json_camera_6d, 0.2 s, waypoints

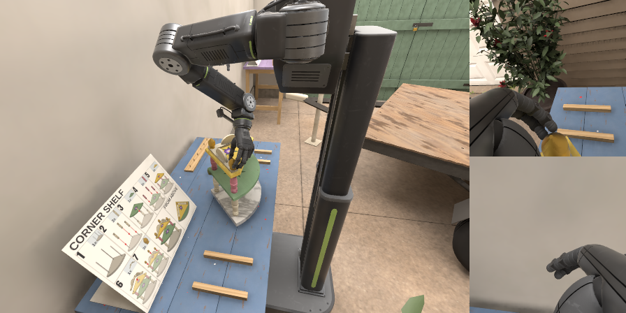R -74 -429 1117, -21 97 8, -88 -23 41, 81, tips 13 -10 103, 20 89 104, 5 90 105, -9 34 57, -18 32 51. L -4 19 779, -35 86 37, -40 -49 77, 34, tips 13 -16 104, 20 -62 106, 5 -63 105, -8 -34 56, -18 -33 50. Base. Camera 729, -4 -83 -55
{"right": {"position": [-0.074, -0.429, 1.117], "rotation": [-0.414, -0.016, -0.910, -0.885, -0.227, 0.407], "gripper": 0.081, "thumb": [0.013, -0.010, 0.103], "index": [0.020, 0.089, 0.104], "middle": [0.005, 0.090, 0.105], "ring": [-0.009, 0.034, 0.057], "little": [-0.018, 0.032, 0.051]}, "left": {"position": [-0.004, 0.019, 0.779], "rotation": [-0.849, -0.120, -0.515, -0.399, -0.494, 0.772], "gripper": 0.034, "thumb": [0.013, -0.016, 0.104], "index": [0.020, -0.062, 0.106], "middle": [0.005, -0.063, 0.105], "ring": [-0.008, -0.034, 0.056], "little": [-0.018, -0.033, 0.050]}, "base": [0.000, 0.000, 0.000]}

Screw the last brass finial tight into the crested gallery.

{"right": {"position": [-0.074, -0.429, 1.117], "rotation": [-0.414, -0.014, -0.910, -0.885, -0.228, 0.406], "gripper": 0.081, "thumb": [0.013, -0.008, 0.104], "index": [0.020, 0.088, 0.105], "middle": [0.005, 0.089, 0.105], "ring": [-0.009, 0.034, 0.056], "little": [-0.018, 0.033, 0.050]}, "left": {"position": [-0.004, 0.019, 0.779], "rotation": [-0.849, -0.120, -0.515, -0.399, -0.494, 0.772], "gripper": 0.034, "thumb": [0.013, -0.016, 0.104], "index": [0.020, -0.063, 0.106], "middle": [0.005, -0.063, 0.105], "ring": [-0.008, -0.034, 0.055], "little": [-0.018, -0.033, 0.050]}, "base": [0.000, 0.000, 0.000]}
